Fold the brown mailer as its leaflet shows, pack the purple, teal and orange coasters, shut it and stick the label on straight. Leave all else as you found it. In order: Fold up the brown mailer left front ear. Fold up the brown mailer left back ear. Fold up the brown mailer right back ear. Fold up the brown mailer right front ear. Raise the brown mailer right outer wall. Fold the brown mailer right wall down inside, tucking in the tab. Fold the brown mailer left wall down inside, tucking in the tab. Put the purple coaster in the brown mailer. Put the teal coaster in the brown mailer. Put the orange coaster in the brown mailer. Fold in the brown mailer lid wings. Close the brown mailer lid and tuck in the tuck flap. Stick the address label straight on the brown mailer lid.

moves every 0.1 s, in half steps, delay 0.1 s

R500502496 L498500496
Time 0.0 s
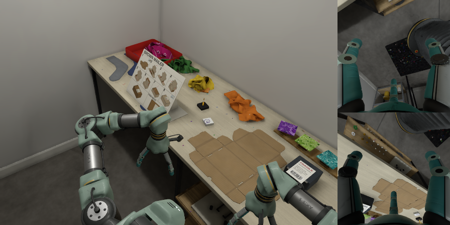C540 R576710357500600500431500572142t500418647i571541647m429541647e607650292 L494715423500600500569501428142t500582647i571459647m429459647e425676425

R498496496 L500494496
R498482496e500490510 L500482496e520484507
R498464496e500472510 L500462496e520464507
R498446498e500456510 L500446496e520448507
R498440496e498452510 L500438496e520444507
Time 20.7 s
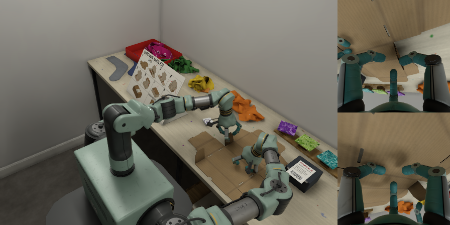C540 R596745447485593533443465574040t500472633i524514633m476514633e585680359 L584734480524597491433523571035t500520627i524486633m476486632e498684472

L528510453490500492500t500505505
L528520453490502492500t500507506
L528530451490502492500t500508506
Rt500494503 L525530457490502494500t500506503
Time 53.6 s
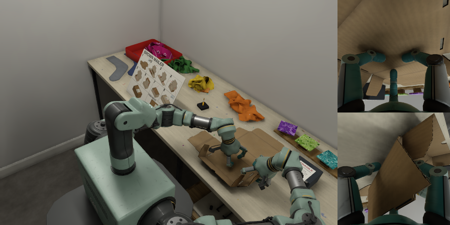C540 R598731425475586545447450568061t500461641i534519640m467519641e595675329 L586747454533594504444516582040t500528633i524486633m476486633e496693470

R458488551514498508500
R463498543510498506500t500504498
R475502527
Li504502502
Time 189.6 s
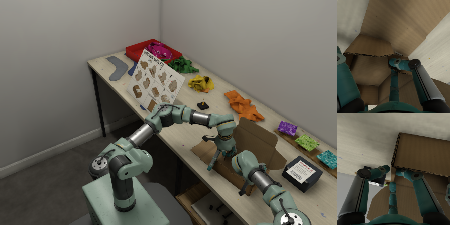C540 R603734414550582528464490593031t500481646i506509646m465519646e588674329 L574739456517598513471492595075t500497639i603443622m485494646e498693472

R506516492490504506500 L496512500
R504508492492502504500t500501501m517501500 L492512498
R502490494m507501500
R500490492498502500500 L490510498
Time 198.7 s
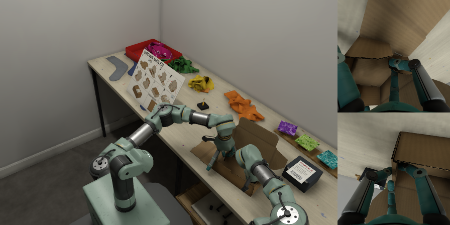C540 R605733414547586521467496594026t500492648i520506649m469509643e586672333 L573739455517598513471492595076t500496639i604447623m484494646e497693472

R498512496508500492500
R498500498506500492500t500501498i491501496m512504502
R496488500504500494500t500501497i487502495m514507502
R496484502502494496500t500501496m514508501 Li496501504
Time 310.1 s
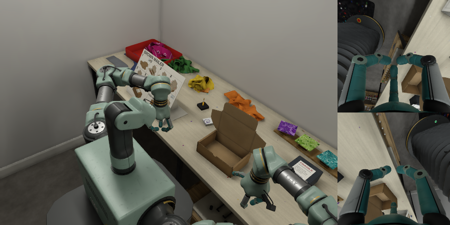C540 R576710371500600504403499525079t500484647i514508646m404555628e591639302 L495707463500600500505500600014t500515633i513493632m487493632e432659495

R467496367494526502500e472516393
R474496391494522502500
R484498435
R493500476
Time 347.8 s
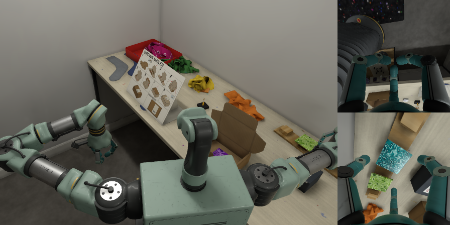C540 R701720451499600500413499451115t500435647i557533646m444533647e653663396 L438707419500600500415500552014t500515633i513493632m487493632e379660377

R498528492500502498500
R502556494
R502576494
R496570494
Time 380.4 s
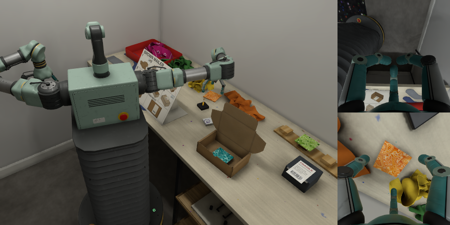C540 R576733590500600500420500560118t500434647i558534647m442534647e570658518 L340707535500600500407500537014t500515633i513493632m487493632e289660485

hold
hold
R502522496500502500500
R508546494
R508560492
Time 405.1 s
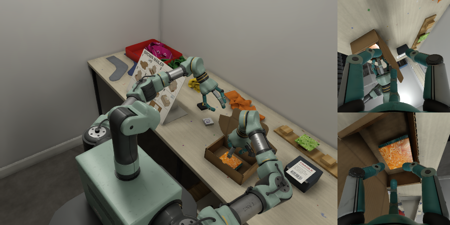C540 R581724448497598522402493516046t500469647i527515647m473515646e586680364 L569698500559572463561490578061t500538647i533481646m466481647e473667481

L504506490
hold
hold
hold
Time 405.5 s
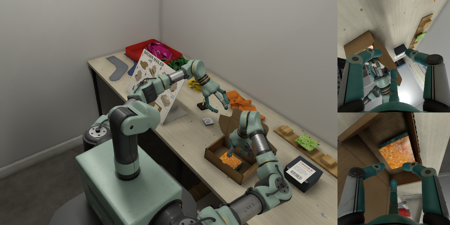C540 R581724448496597523403491522047t500469647i527515647m473516646e585681364 L572700500562570464560487579061t500538647i533481646m466481647e474669481

hold
hold
L494498488
hold
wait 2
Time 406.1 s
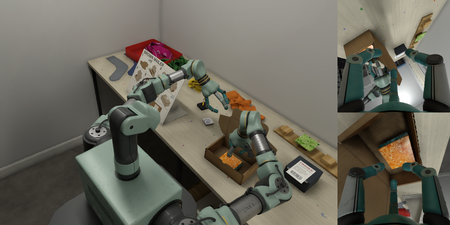C540 R581724448497597523403491522047t500469647i527515647m473516646e585681364 L572699499562570464560487579061t500538647i533481646m466481647e473669481

R500500496502508502500 L506506488498500496500
R502504498502516506500 L517514485496498492500
R504520498496514512500 L523520477492498488500
R502540500489506516500 L521522471490498488500
R500558498487500516500 L519522467488500488500
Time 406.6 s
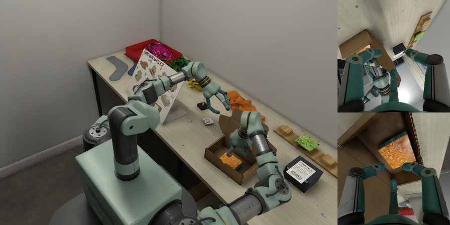C540 R582725449495597523405488528047t500469647i527515647m473516646e585682364 L575701498565567463559486580061t500538647i533481646m466481647e475672480

R498566498490498512500 L515522464488504490500
R498560496 L498516454490516492500
R496548496 L480508445492526494500
R498528494 L472504453486516504500
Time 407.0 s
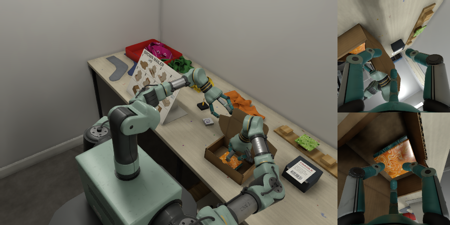C540 R582735449487598516406483528047t500469647i527515647m473516646e582686367 L578705493568560457561488579061t500538647i533481646m466481647e476677479

L475504469477498515500
L483508483471482523500
L486508488469478527500
Rt500496502 L486508486469476527500i499498501
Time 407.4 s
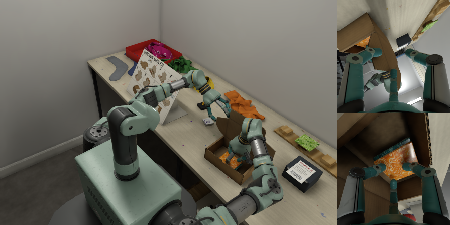C540 R582737449488598517405484528045t500472645i527515647m473516646e582687367 L575705488563558448563501577061t500538647i534482646m466481647e475678479

Rt500495503 L487506482467476527500
Rt500494503 L489506478467478527500i498497501
Rt500493503 L491508476467478527500
Rt500493503 L493508474469478529500i498496500
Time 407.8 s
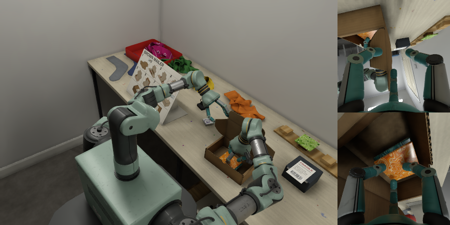C540 R583737449489598517405484528044t500472645i527515647m473516646e582687367 L573706487561558446550525583061t500538647i534483647m466481647e474679480

Rt500493503 L495508470469478529500
R494514494t500492503 L499506468471476527500i499495500
L503506462471476527500i500494500
Rt500491503 L516504453469476523500
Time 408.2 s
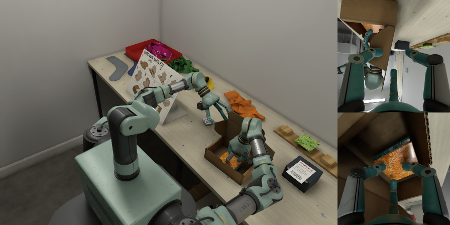C540 R582737449489598517405484528045t500471646i527515647m473516646e582687367 L572708484559557443532548581060t500538647i532483647m466481647e475680480

L530502443467478519500i500493500
Rt500491503 L544504439468482509500
L548506446472488503500i501494501
L535506463482492499500
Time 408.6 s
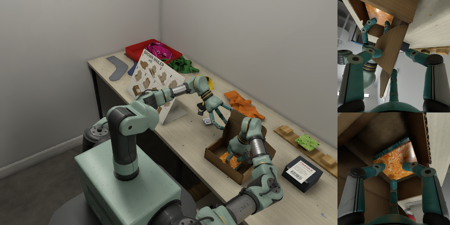C540 R582737449489598517405485528046t500470646i527515647m473516646e582687367 L577708476560554440515566574061t500538647i532479646m466481647e476683478

Rt500491503 L517502481490496500500
Li499500500
Rt500490503 L496500494i499501500
Li499502500
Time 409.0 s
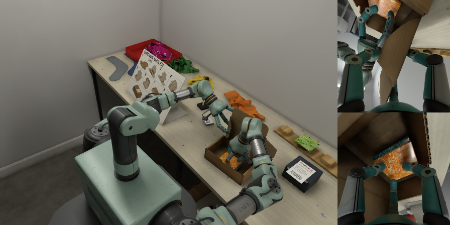C540 R582737449489598517405484528046t500470646i527515647m473516646e582687367 L582708472562548438513572568063t500538647i534476647m466481647e480685476

Li499503499m501500500
Rt500490503
Li498503499
L498502496i498504500
hold
Rt500489502 Li497504500
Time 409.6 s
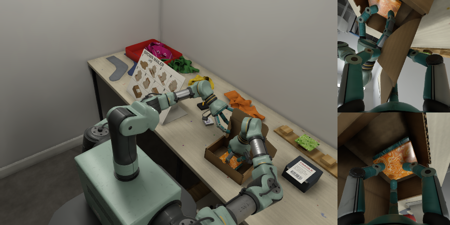C540 R582737449489598517405484528046t500469647i527515647m473516646e582687367 L581708472562548438513572568063t500538647i535479647m466481647e480686476

hold
hold
Lt500497500i497502500m503501500
Rt500490503 Lt500487501i492504502m508504502
L498502492t500487501
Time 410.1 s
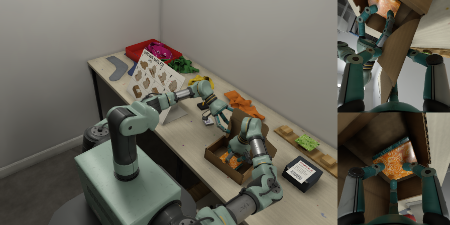C540 R582737449489598517405484528047t500469646i527515647m473516646e582687367 L582708472562548438513572568061t500538647i534481647m466481647e480685476

Lt500486501m506503502
Rt500491503 Lt500486499i496503501m503499501
Lt500484497i498502500m501497500
Lt500482496i497502500m502501500
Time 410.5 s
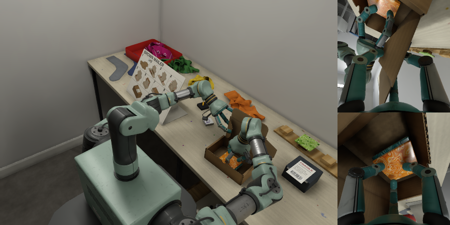C540 R582737449489598517405484528046t500469646i527515647m473516646e582687367 L582709472562548438513572568044t500523648i529483650m472484649e480685476

hold
hold
Rt500491503
hold
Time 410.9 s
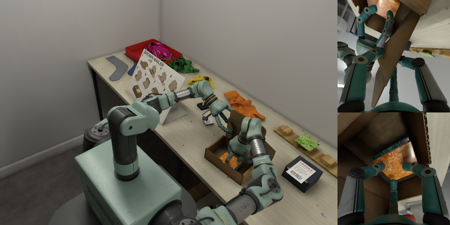C540 R582737449489598517405484528046t500469646i527515647m473516646e582687367 L582709472562548438513572568034t500509646i530483650m474484649e480685476

hold
Lt500511499i486508497m511507497
Lt500509498i488507499
L496500494t500509498
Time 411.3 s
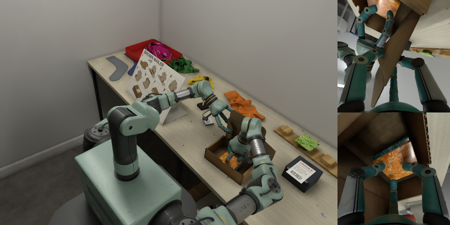C540 R582737449489598517405484528046t500469646i527515647m473516646e582687367 L582709472562548438513572568032t500510646i528484650m476486649e480685476

R498516494 Lt500509498i494503499
Lt500505500m503501500
Lt500500501m505501499
Rt500491503 Lt500495502m508501499
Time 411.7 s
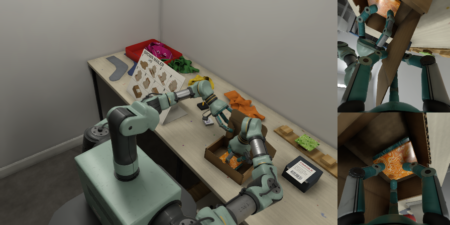C540 R582737449489598517405484528046t500470646i527515647m473516646e582687367 L582708472562548438513572568028t500523643i521488650m483491647e480685476

hold
hold
hold
hold
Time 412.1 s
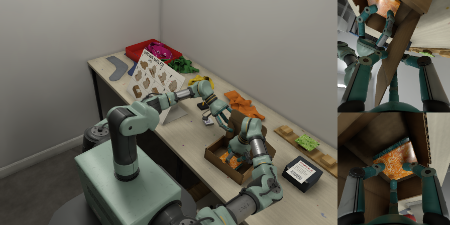C540 R582737449489598517405484528046t500470646i527515647m473516646e582687367 L582708472562548438513572568023t500518645i521488650m486492648e480685476

Lt500499501i492504497m498499499
Li486508495m497499498
Lm495497498
Lt500500501m497497498
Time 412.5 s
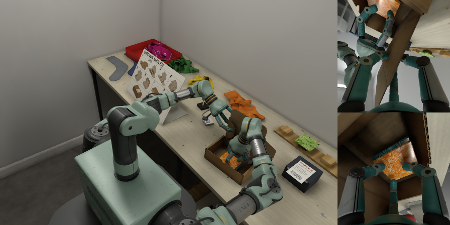C540 R582737449489598517405484528046t500470646i527515647m473516646e582687367 L582709472562548438513572568021t500517646i518490649m484492647e480685476

Lm500497499
Lt500499501m503499501
Rt500491502 Lt500499500m508501501
hold
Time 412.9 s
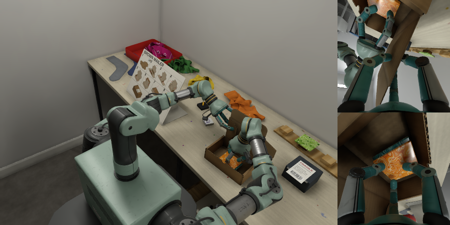C540 R582737449489598517405484528046t500470646i527515647m473516646e582687367 L582709472562548438513572568019t500518647i511493647m482490645e480685476

hold
Lt500500499m502502500
Lt500500498m501503499
Lt500500499m501503498
Lm501502497
Rt500487502i504502500m496502500 Li497502499m501500498
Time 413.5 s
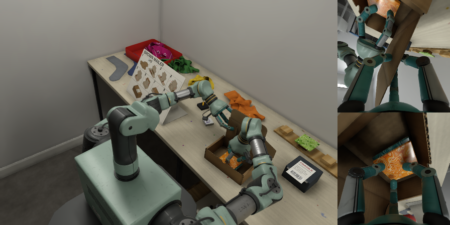C540 R582737449489598517405484528046t500470646i527515647m473516646e582687367 L582709472562548438513572568015t500518646i511494647m485493646e480685476

Rt500482502i507504500m494504500 Li499500500m500499501
Rt500481502 Lt500501500i501499500m499498502
Rt500481502 Lt500502500i502499500m498498502
Rt500482503 Lt500504500i503499500m497497501
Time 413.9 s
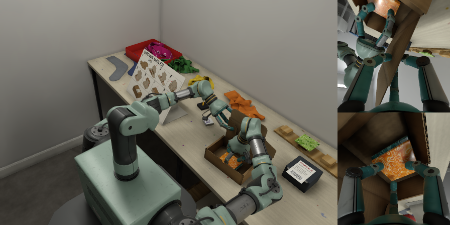C540 R581737449488598517405484528057t500465645i533519647m468519646e581687368 L582709473562548438513572568017t500518646i512493647m484493647e480685476

Rt500484503 Lt500505500i503498499m496497500
Lt500514500i514492499m489492499
Lt500513500i517490499m488491499
Rt500489502 Lt500508500i516490498m489491499
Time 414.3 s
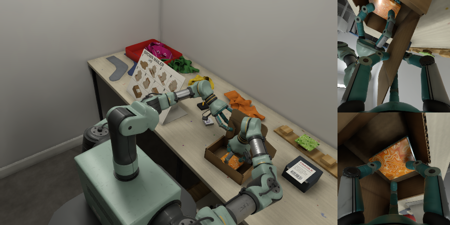C540 R582737449489598517405485528063t500460646i534519647m467519646e582687368 L582709473562548438513572568035t500528646i520489647m477488647e480685476

Rt500490502 Lt500501500i511493498m497497500
Rt500491502 Lt500498500i506496499m501500500
Rt500492502 Li502498500
Rt500493502 Li499500501
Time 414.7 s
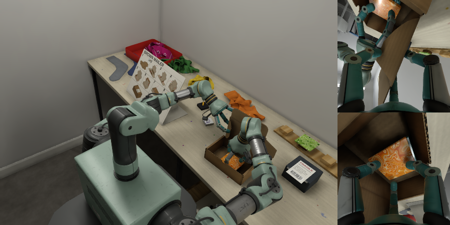C540 R582737449489598517405485528063t500459646i534519647m467519646e582686368 L582709472562548438513572568054t500532646i534481645m471483646e480685476

Rt500494502 Li497501501
Rt500494502 L494502496i496502501
Rt500495502 L480502511502500504500i495502501
L463500531504498510500i495503501
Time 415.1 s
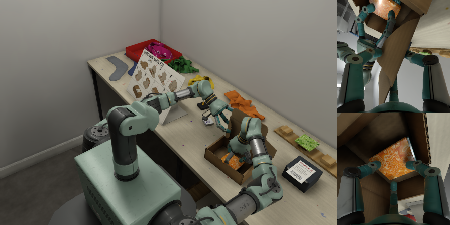C540 R582737449490598517405485528063t500460647i534519647m467519646e582686367 L582709473562548438513572568051t500531646i532481646m472484646e480685476

Rt500495502 L446496548508498514500i495503500
Rt500495502 L436496552511496516500i495503500
L427496536517496517500i498501500
Rt500496501 L420502513523494517500
